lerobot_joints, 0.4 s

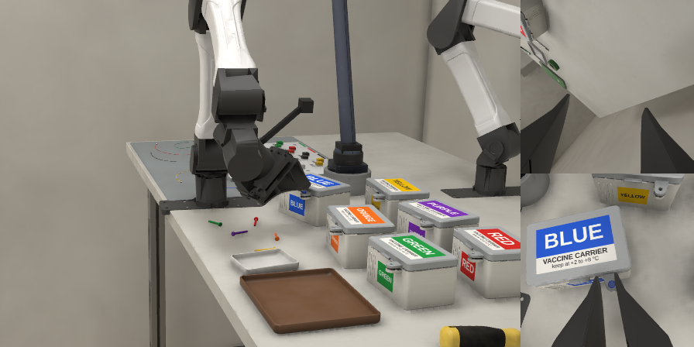R joints 1 0 132 67 52 61, 222 -162 931, -26 62 -74, 92 38 0, 16. L joints -38 -32 135 44 49 -3, 292 344 989, 73 -25 -63, -15 85 -51, 75. Camera 1541 -546 1283, -95 22 -24, 22 98 2
{"right_j1.pos": 0.5, "right_j2.pos": 0.4, "right_j3.pos": 132.1, "right_j4.pos": 66.5, "right_j5.pos": 51.5, "right_j6.pos": 61.4, "right_grip.pos": 21, "left_j1.pos": -38.2, "left_j2.pos": -31.8, "left_j3.pos": 134.6, "left_j4.pos": 43.7, "left_j5.pos": 49.2, "left_j6.pos": -3.2, "left_grip.pos": 100}

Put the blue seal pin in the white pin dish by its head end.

{"right_j1.pos": 0.7, "right_j2.pos": 0.7, "right_j3.pos": 132.8, "right_j4.pos": 64.7, "right_j5.pos": 51.4, "right_j6.pos": 62.2, "right_grip.pos": 21, "left_j1.pos": -38.2, "left_j2.pos": -31.8, "left_j3.pos": 134.6, "left_j4.pos": 43.7, "left_j5.pos": 49.2, "left_j6.pos": -3.2, "left_grip.pos": 100}
